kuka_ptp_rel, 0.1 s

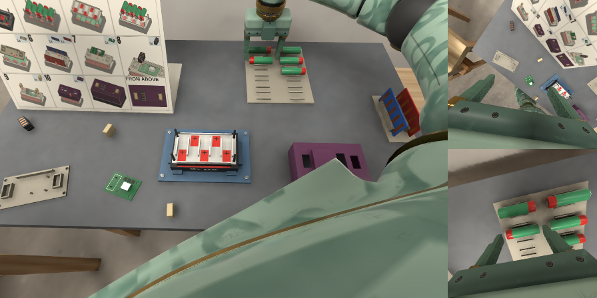R joints 75 51 -73 74 -136 106 16, 542 -391 37, 0 0 -100, -48 -88 0, 81. L joints 125 33 -97 86 157 -124 98, 492 174 318, 0 0 -100, 0 -100 0, 110. Torso joints 354. Base. Head -29 62. Camera 117 -31 471, 41 -23 -88, -48 -88 0

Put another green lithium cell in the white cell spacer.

R: PTP_REL {A1 -0.22, A2 -0.12, A3 -0.01, A4 -0.16, A5 0.03, A6 -0.32, A7 0.11}
